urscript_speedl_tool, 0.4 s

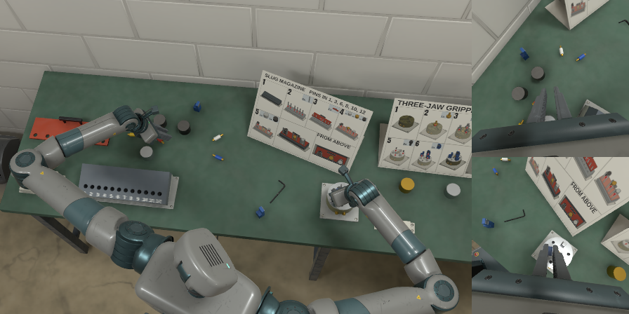R 266 1702 639, -16 91 38, 92 0 39, 12. L -354 1725 889, 36 91 22, 53 0 -85, 19. Base. Camera 1846, -5 91 42, 100 5 0

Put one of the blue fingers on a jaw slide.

speedl(in_tool([-0.006, 0.001, 0.016, 0.00, 0.00, 0.00]), a=5) # right
rq_move(255) # right
speedl(in_tool([0.000, 0.000, 0.000, 0.00, 0.00, 0.00]), a=5) # left
rq_move(217) # left
set_base([0.000, 0.000, 0.000])
